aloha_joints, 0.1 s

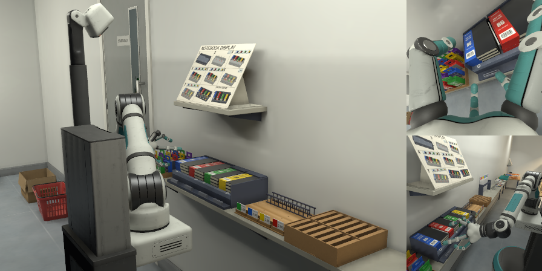R joints -73 44 79 -82 58 -64, 475 642 167, 92 11 -38, -38 -4 -92, 103, tips 0 -64 147, 113 -37 129, 34 47 147, -34 47 147, -112 -36 129. Torso joints 559. Base. Camera -478 -1147 637, 54 82 -19, 84 -55 -2
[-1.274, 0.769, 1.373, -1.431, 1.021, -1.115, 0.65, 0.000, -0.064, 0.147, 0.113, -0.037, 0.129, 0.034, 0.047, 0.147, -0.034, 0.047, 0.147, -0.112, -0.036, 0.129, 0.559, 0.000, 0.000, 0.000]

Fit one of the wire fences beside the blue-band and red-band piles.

[-1.274, 0.771, 1.372, -1.431, 1.021, -1.118, 0.53, 0.000, -0.056, 0.147, 0.113, -0.037, 0.129, 0.027, 0.037, 0.147, -0.027, 0.037, 0.147, -0.112, -0.036, 0.129, 0.559, 0.021, -0.042, 0.000]
